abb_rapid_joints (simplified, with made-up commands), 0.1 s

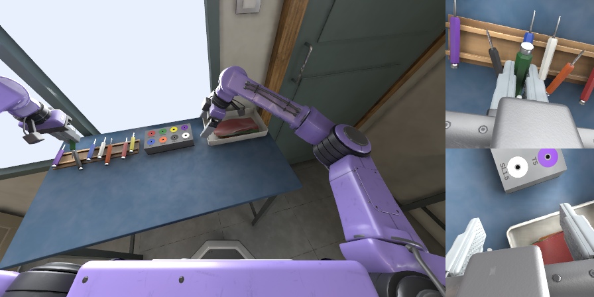R joints 89 15 102 73 -54 -89 -13, 564 73 109, 3 50 -87, 99 10 9, 93. L joints 168 73 13 89 -50 -96 48, 489 552 110, 17 9 -98, 27 -96 -4, 14. Torso joints 608. Base. Head 0 52. Camera 125 0 517, 62 0 -79, 0 -100 0
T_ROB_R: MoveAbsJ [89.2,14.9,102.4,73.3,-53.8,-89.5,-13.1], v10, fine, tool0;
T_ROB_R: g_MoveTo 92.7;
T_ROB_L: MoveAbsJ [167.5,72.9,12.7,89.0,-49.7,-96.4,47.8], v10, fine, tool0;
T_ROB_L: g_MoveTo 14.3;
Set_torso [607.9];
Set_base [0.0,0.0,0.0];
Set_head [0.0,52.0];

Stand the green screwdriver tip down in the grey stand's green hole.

T_ROB_R: MoveAbsJ [89.2,15.0,102.4,73.4,-53.9,-89.4,-13.1], v10, fine, tool0;
T_ROB_L: MoveAbsJ [170.0,85.3,21.6,102.7,-65.0,-99.9,61.3], v600, fine, tool0;
T_ROB_L: g_MoveTo 0.0;
Set_head [-0.2,52.1];
